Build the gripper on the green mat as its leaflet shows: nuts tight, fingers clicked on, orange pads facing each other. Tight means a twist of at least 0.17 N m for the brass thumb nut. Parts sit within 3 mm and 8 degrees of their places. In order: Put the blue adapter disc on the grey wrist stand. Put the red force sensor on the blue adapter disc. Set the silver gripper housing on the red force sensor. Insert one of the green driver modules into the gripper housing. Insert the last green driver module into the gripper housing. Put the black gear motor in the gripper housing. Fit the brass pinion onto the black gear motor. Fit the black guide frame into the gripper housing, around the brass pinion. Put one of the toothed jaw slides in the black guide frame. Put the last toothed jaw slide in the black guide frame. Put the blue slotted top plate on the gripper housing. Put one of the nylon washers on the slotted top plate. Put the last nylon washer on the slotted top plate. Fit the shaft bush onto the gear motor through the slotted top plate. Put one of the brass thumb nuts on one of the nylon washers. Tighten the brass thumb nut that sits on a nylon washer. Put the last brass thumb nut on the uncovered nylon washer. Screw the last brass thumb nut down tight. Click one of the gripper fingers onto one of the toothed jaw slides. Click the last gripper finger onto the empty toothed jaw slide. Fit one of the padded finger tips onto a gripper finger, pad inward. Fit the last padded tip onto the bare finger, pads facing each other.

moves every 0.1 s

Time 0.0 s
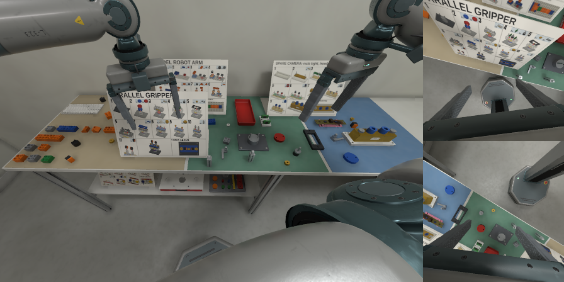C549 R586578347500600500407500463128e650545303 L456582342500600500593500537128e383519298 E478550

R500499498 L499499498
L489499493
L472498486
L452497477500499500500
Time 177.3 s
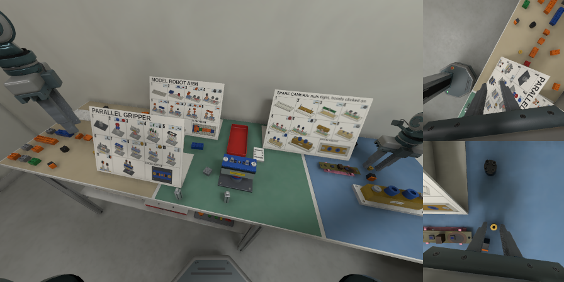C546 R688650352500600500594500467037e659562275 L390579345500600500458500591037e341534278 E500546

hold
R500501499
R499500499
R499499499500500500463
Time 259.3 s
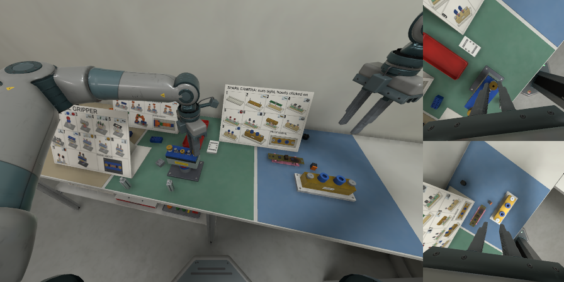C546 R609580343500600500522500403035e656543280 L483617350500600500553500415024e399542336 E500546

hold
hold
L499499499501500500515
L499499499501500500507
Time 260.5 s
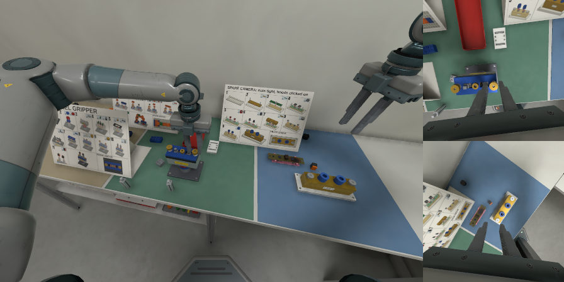C546 R609579343500600500522500403035e656543280 L483617350500600500600500494031e399540336 E500546

L499499499500424499500
L499499499500424500500
L499499499500424500500e502494500
L499499499500424500500
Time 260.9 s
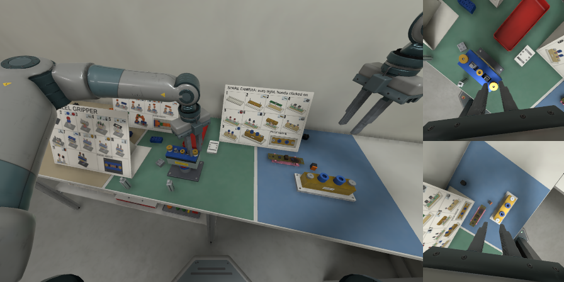C546 R609580343500600500522500403035e656543280 L483618350500600500578500562031e400539335 E500546

L499499499500423500500
L499499498500423499500e503495500
L499499498500424499500
L499499499500424499500
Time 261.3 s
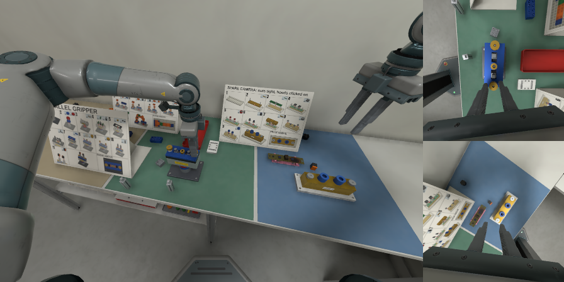C546 R609579343500600500522500403035e656543280 L483617350500600500505500600031e400536335 E500546

L499499499500424500500e503493500
L499499499500424500500
L499499499500424500500
L499499499500424500500e504493500
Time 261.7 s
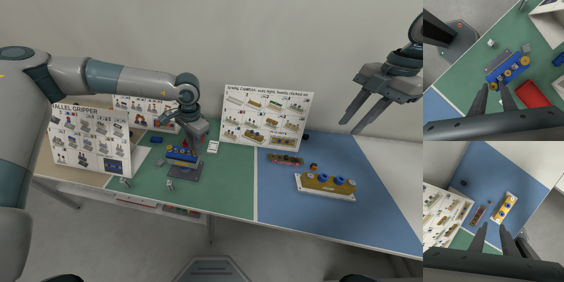C546 R609580343500600500522500403035e656543280 L483617350500600500429500571031e400534335 E500546

L499500499500424500500
L499499499500424500500
L500499499501423500500e505491500
L499499499500423500500
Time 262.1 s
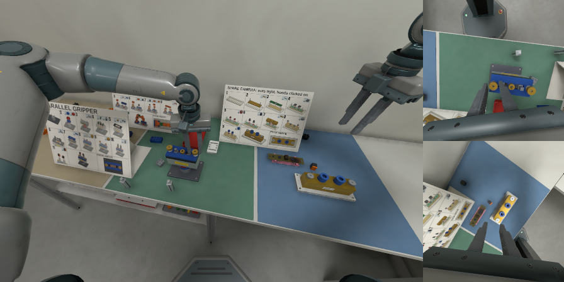C546 R609580343500600500522500403035e656543280 L483617350500600500400500494031e401532335 E500546

L499499498500424500500
L499499499500424500500e503491499
L499499499500439500500
L499499499500461500500
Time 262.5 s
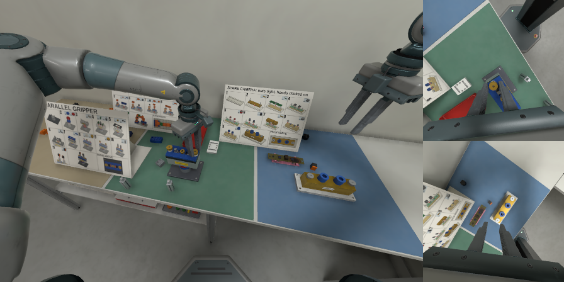C546 R609580343500600500522500403035e656543280 L483617350500600500437500422031e402529334 E500546

hold
L499499499
hold
hold
